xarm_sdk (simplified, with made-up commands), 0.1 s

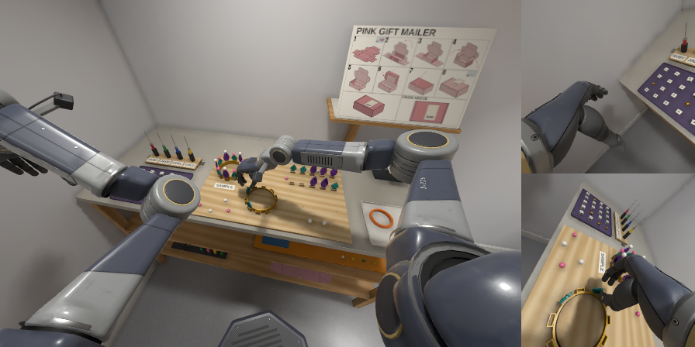R 564 -74 84, 3 5 -100, 68 73 6, 21, tips 15 29 124, 24 65 125, 6 65 125, -10 41 61, -22 40 55. L 535 404 279, 0 0 -100, -64 -77 0, 96, tips 15 12 123, 21 -106 124, 4 -106 125, -13 -107 122, -28 -104 102. Base. Camera 114 -19 596, 68 -16 -71, -23 -97 0
right.set_servo_cartesian([564.0, -74.1, 83.5, 176.6, -0.6, 137.2])
right.set_gripper_position(185)
right.move_thumb(14.7, 28.7, 124.4)
right.move_index(23.9, 64.6, 125.3)
right.move_middle(5.9, 64.6, 125.5)
right.move_ring(-9.9, 40.5, 60.7)
right.move_little(-21.6, 39.9, 54.6)
left.set_servo_cartesian([535.4, 403.8, 279.4, -180.0, 0.4, -40.1])
left.set_gripper_position(850)
left.move_thumb(15.1, 12.0, 123.1)
left.move_index(21.1, -105.7, 124.2)
left.move_middle(4.0, -106.2, 125.3)
left.move_ring(-12.5, -106.9, 121.5)
left.move_little(-28.1, -104.4, 102.2)
base.move(0.0, 0.0, 0.0)

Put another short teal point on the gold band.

right.set_servo_cartesian([570.9, -93.1, 95.9, 176.7, -0.7, 131.2])
right.set_gripper_position(195)
right.move_thumb(14.8, 27.3, 124.3)
right.move_index(23.9, 65.3, 125.3)
right.move_middle(5.9, 65.1, 125.5)
right.move_ring(-10.0, 40.5, 61.9)
right.move_little(-21.6, 38.9, 58.6)
left.set_servo_cartesian([535.2, 403.8, 279.3, -180.0, 0.4, -40.0])
